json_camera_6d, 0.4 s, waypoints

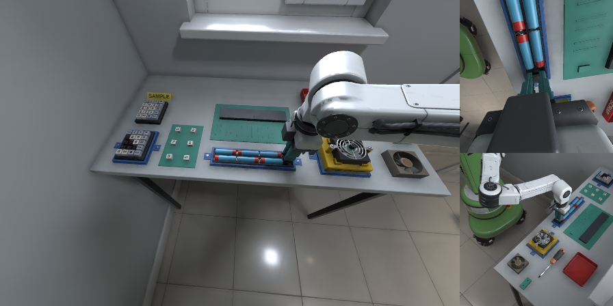R 174 2 444, 0 52 85, 7 -85 52, 13. Base. Camera 422, 0 -52 -85
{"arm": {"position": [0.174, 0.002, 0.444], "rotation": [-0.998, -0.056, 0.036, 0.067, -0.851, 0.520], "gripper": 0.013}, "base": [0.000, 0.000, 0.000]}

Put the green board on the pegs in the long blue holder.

{"arm": {"position": [0.172, 0.005, 0.448], "rotation": [-0.998, -0.055, 0.036, 0.066, -0.850, 0.522], "gripper": 0.008}, "base": [0.000, 0.000, 0.000]}
